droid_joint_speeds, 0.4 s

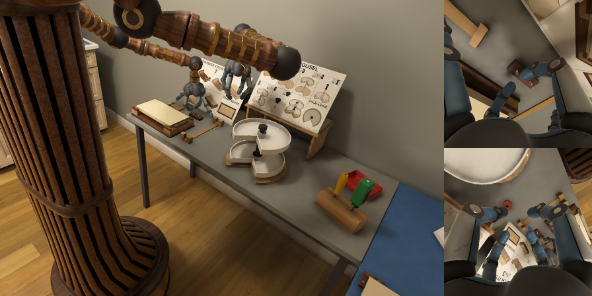R joints 55 76 -95 108 75 -89 -36, 645 -262 290, 0 1 -100, 0 100 1, 62, tips 0 -41 179, 40 0 179, 0 40 179, -40 0 179. L joints 20 58 -92 65 61 -75 -138, 740 60 49, 0 0 -100, 99 -11 0, 20, tips 0 20 163, 145 0 159, 0 -20 163, -146 0 158. Torso joints 543. Base. Camera -483 -883 866, 71 41 -58, 56 -83 9

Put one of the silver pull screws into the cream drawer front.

[0.00, 0.00, 0.00, 0.00, 0.00, 0.00, 0.00, 0.68, 0.000, 0.000, 0.000, 0.000, 0.000, 0.000, 0.000, 0.000, 0.000, 0.000, 0.000, 0.000, -0.01, -0.02, 0.00, -0.03, -0.01, 0.02, -0.02, 0.90, 0.000, 0.000, 0.000, 0.000, 0.000, 0.000, 0.000, 0.000, 0.000, 0.000, 0.000, 0.000, 0.000, 0.000, 0.000, 0.000]
